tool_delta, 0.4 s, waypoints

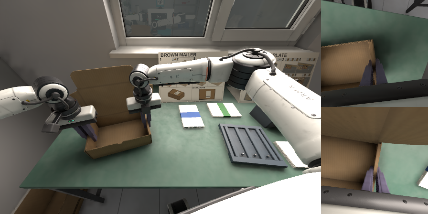R -66 431 323, -1 100 0, 95 1 30, 9. L -300 431 248, 0 100 0, -96 0 -30, 9. Base. Head -16 44. Camera 1206, 0 69 72, 100 0 0

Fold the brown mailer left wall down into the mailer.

R499501503499500499491 L500499503501500499499 B500500500 E501500
